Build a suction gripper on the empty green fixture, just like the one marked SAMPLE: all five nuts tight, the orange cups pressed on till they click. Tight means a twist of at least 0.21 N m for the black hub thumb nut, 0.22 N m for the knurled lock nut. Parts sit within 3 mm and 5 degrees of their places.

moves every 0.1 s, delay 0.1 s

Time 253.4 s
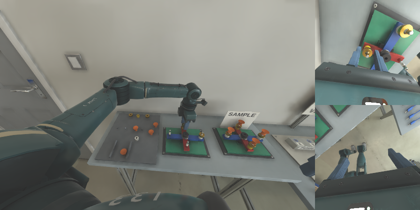C537 R596564270500600499591500459110e633530209 L537610351500600499520499402035e464546335

L500500500499441500500
L500500500500441500500
L500501500500441500500e500501500
L500500500500441500500
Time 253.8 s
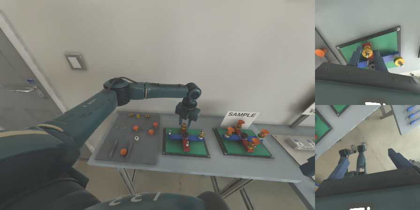C537 R596564270500600499591500459110e633530209 L537611351500600499593500463035e464547334

L500500500500441500500
L500500499500441500500e499500500
L500500500500441500500
L500499500500441500500
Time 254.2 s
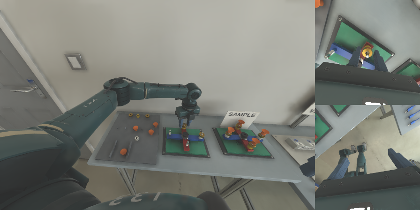C537 R596564270500600499591500459110e633530209 L537610351500600499587500550035e464547334

L500500500500449500464e500499500
L500500501500491499500
L500500500500535499500
L500501500500555500500
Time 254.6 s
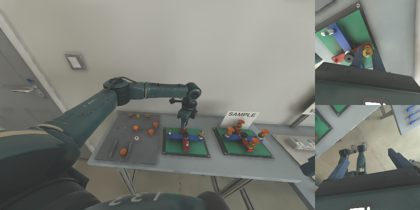C537 R596564270500600499591500459110e633530209 L537610351501600499577500563026e463547335

L500501500500559501500
L500500500500560500500e500498500
L500500500500560500500
L500500500500559500500
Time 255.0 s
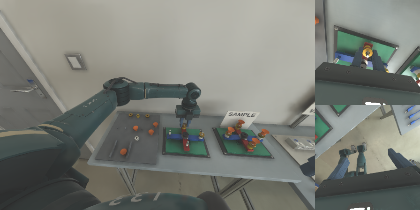C537 R596564270500600499591500459110e633530209 L537610351500600499598499479026e464547335

L500500500501558500500e500498500
L500500500501559500500
L500500500500560500500
L500500500500560500500e500498500
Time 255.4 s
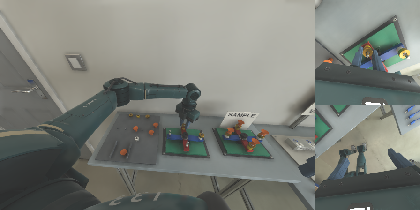C537 R596565270500600499591500459110e633530209 L536611351500600499545499411026e464548334

L501500500501559500500
L501500500501559500500
L501500500501560500500e500499500
L500500499500560500500
